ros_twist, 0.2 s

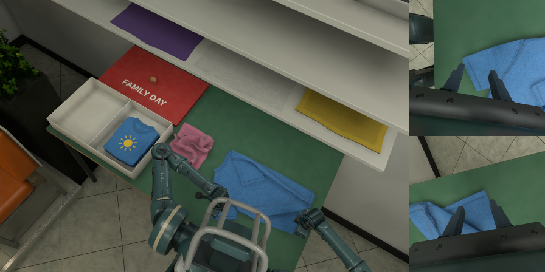R 383 -243 61, 7 -1 -100, -100 4 -7, 50. L 264 114 63, 6 -1 -100, 100 -3 6, 50. Base. Camera -134 31 1420, 45 20 -87, 50 -87 5

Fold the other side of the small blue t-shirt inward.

right_twist: {linear: {x: -0.044, y: 0.000, z: -0.066}, angular: {x: 0.02, y: 0.03, z: 0.01}}
right_gripper: {position: 0.050}
left_twist: {linear: {x: -0.029, y: -0.007, z: -0.021}, angular: {x: 0.00, y: 0.00, z: 0.00}}
left_gripper: {position: 0.050}
cmd_vel: {linear: {x: 0.000, y: 0.000}, angular: {z: 0.00}}
